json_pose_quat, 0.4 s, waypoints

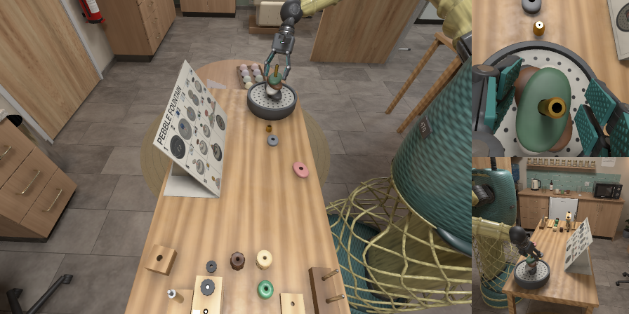R 617 -354 971, 3 55 -84, 100 -5 0, 68. Base. Camera 504 504 1458, 20 -60 -78, -95 -33 1
{"arm": {"position": [0.617, -0.354, 0.971], "rotation": [0.198, -0.694, -0.660, -0.206], "gripper": 0.068}, "base": [0.000, 0.000, 0.000]}

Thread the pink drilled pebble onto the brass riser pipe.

{"arm": {"position": [0.609, -0.342, 0.993], "rotation": [0.201, -0.686, -0.669, -0.204]}}
